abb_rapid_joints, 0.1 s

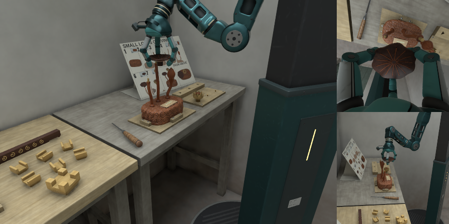R joints -51 9 121 34 -104 138, 252 309 250, 0 -1 -100, 34 -94 1, 61, tips 0 -42 152, 33 19 152, -32 18 152. Torso joints 834. Base. Camera -581 535 443, 87 -27 -42, -30 -95 -1
MoveAbsJ [-51.3,9.5,121.1,34.0,-104.4,138.1], vmax, fine, tool0;
g_MoveTo 61.0;
Set_thumb [0.0,-41.7,151.8];
Set_index [33.1,19.1,151.6];
Set_middle [-31.5,18.2,151.7];
Set_torso [834.4];
Set_base [0.0,0.0,0.0];

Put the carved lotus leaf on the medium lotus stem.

MoveAbsJ [-53.6,12.4,110.8,34.4,-98.5,132.7], vmax, fine, tool0;
g_MoveTo 46.3;
Set_thumb [0.0,-37.5,151.3];
Set_index [27.2,15.9,150.4];
Set_middle [-25.6,14.8,150.3];
